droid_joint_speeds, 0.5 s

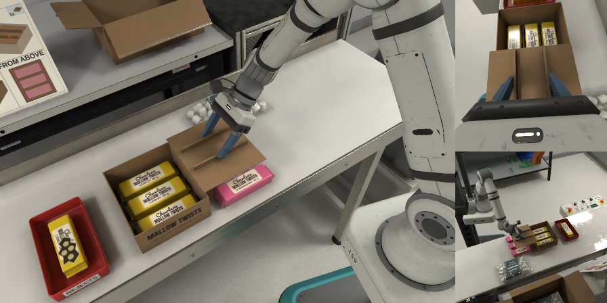R joints 67 30 116 -120 -47 -130, 382 -391 134, 61 18 -77, 28 -96 -1, 73. Torso joints 484. Base. Camera 485 198 784, -15 -64 -75, -96 28 -5

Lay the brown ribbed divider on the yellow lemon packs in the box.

[-0.42, 0.08, -0.22, 0.09, 0.15, 0.35, 0.37, 0.000, 0.000, 0.000, 0.000]
